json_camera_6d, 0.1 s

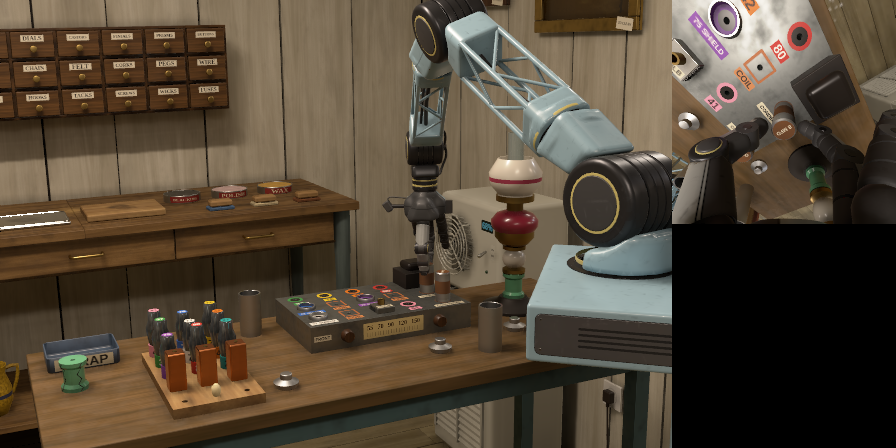R 219 91 2080, 4 98 21, 25 -21 94, 40, tips 0 -34 177, 30 123 158, 0 30 180, -30 126 155. Base. Camera 669, -3 -98 -21
{"arm": {"position": [0.219, 0.091, 2.080], "rotation": [-0.967, -0.014, 0.255, 0.252, -0.210, 0.945], "gripper": 0.040, "thumb": [0.000, -0.034, 0.177], "index": [0.030, 0.123, 0.158], "middle": [0.000, 0.030, 0.180], "ring": [-0.030, 0.126, 0.155]}, "base": [0.000, 0.000, 0.000]}

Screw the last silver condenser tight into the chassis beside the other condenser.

{"arm": {"position": [0.219, 0.090, 2.081], "rotation": [-0.985, 0.070, -0.157, -0.168, -0.198, 0.966], "gripper": 0.053, "thumb": [0.000, -0.040, 0.176], "index": [0.030, 0.126, 0.156], "middle": [0.000, 0.036, 0.178], "ring": [-0.030, 0.125, 0.156]}, "base": [0.000, 0.000, 0.000]}
